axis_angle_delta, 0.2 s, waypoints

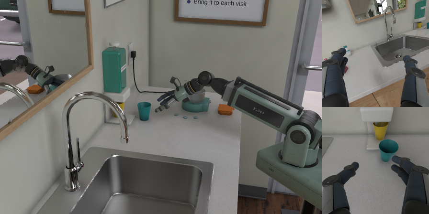R 366 -692 100, 60 -55 -58, -66 -75 1, 76, tips 0 -47 145, 12 46 147, -12 46 147. L 662 203 186, 51 -86 -7, -83 -47 -31, 126, tips 0 75 145, 12 -74 147, -12 -74 147. Camera 1155 544 754, -49 -77 -41, -85 53 2

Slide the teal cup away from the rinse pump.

right position: -2.2 -2.3 -0.8; rotation: 0.06 -0.04 -1.00 9.5; gripper: 7.6; thumb: 0.0 0.0 0.0; index: 0.0 0.0 0.0; middle: 0.0 0.0 0.0
